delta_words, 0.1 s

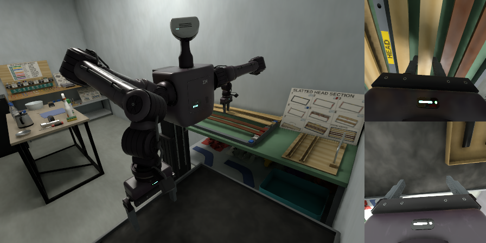R -106 399 342, 0 100 0, -73 0 -69, 110. L 320 558 1412, 0 100 0, -72 0 -69, 38. Base. Camera 1441, -4 40 91, 100 9 0

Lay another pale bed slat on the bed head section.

R right 0 L left 1 down 2 away 1 close 38 B500500500
